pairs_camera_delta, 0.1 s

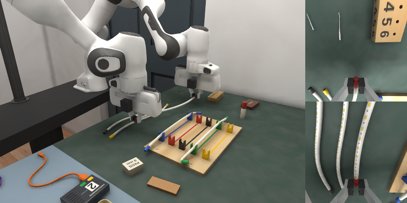R -59 58 771, 2 92 39, 81 21 -55, 9. L 188 -29 972, 1 92 38, 80 22 -56, 9. Camera 397, -1 -92 -38

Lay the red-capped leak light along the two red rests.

R: position x=+6 y=-15 z=-27 rotation rx=+0.0 ry=+0.5 rz=+0.2 grip=-9 | L: position x=+4 y=-17 z=-21 rotation rx=-0.1 ry=+0.6 rz=-0.1 grip=-9
